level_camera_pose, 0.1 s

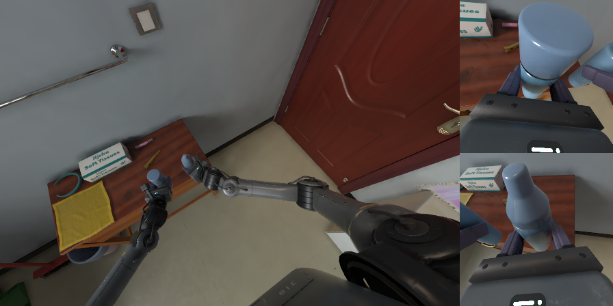R -198 775 308, -64 54 54, 64 0 77, 53. L -320 774 222, -22 55 80, 96 0 26, 56. Base. Camera 941, 0 90 43, 100 0 0
R451694327436554554564500577053 L420694306478555580596500526056 B500500500

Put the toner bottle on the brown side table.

R445696337435554553563500577047 L417695318478555581596500527051
